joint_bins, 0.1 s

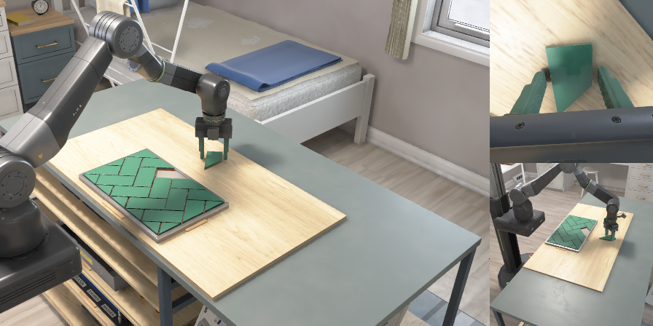R joints -8 63 56 0 60 -38, 716 28 31, 0 0 -100, 72 -70 0, 61. Torso joints 457. Base. Camera -312 -1179 970, 59 62 -52, 73 -68 3

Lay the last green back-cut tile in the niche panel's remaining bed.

128 128 128 128 128 128 103 128 128 128 128
